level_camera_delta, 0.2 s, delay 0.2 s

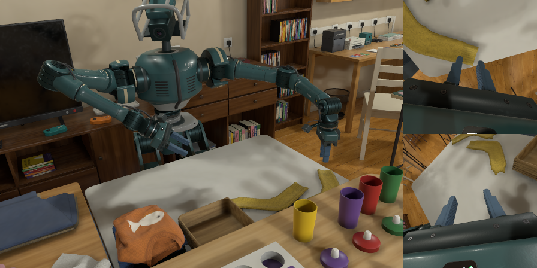R -91 560 1089, 82 57 2, -10 19 -98, 53. L 439 656 1137, 0 100 0, 5 0 100, 28. Base. Camera 1496, -2 42 91, 100 6 0

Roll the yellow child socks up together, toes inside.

R501500501488483499504 L510514499500503500500 B500500500
